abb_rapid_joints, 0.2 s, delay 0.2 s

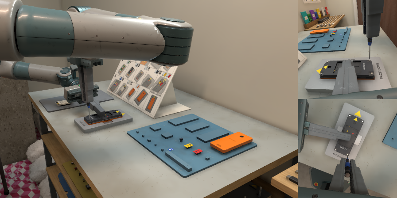R joints 81 49 -78 135 -91 98 -84, 440 -217 115, 1 0 -100, -21 -98 0, 12. L joints 61 16 -85 88 125 -37 109, 505 -216 40, -27 -90 -33, -96 29 0, 0. Torso joints 707. Base. Camera -183 -811 402, 82 47 -33, 50 -87 0
T_ROB_R: MoveAbsJ [81.0,49.5,-78.2,134.8,-91.3,97.7,-83.6], vmax, fine, tool0;
T_ROB_R: g_MoveTo 12.0;
T_ROB_L: MoveAbsJ [60.9,16.0,-85.3,88.0,125.3,-37.1,109.0], vmax, fine, tool0;
T_ROB_L: g_MoveTo 0.0;
Set_torso [707.2];
Set_base [0.0,0.0,0.0];

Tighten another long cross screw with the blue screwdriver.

T_ROB_R: MoveAbsJ [81.3,50.1,-78.5,134.6,-91.0,97.1,-143.6], vmax, fine, tool0;
T_ROB_R: g_MoveTo 0.1;
T_ROB_L: MoveAbsJ [61.0,16.0,-85.3,88.0,125.3,-37.0,109.1], vmax, fine, tool0;
